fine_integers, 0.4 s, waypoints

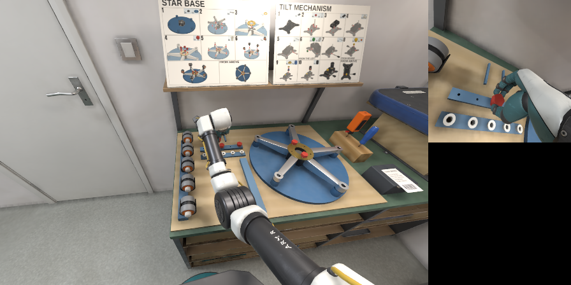R 708 -183 95, 1 0 -100, 94 -34 1, 19, tips 15 29 123, 24 63 125, 6 64 125, -10 40 59, -21 40 54. Base. Head -13 35. Camera 140 -20 608, 72 -18 -67, -22 -98 3
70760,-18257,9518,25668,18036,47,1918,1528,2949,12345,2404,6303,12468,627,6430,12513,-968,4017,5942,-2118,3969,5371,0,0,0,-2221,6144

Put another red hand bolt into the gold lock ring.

66544,-27609,10456,23631,20643,53,579,1615,3665,12167,2283,6022,12384,573,5829,12315,-968,4117,5642,-2118,4069,5171,3,18,0,-2221,6144
